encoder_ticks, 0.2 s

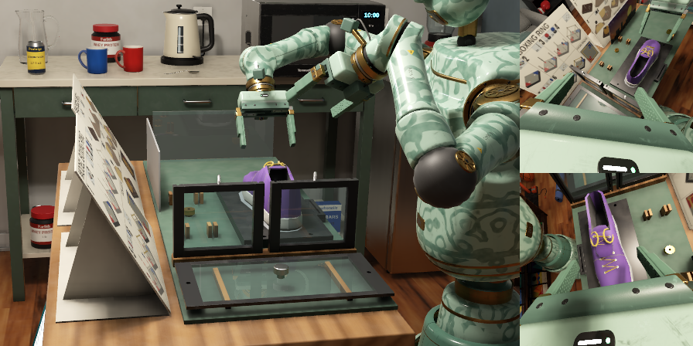R joints 116 56 -109 104 -67 71 -83, 480 -167 173, -9 63 -77, 99 13 -1, 104. L joints 82 57 -31 142 116 -104 -134, 421 159 333, 60 -50 -63, -79 -51 -35, 110. Torso joints 269. Base. Camera 635 1651 647, -7 -95 -29, -100 7 3
3367,2681,807,3229,1282,2854,1108,104,2982,2692,1692,3663,3372,869,520,110,269,0,0,2048

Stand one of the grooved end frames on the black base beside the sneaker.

3434,2674,818,3216,1304,2916,1112,104,2974,2692,1692,3663,3366,871,516,110,271,0,0,2048
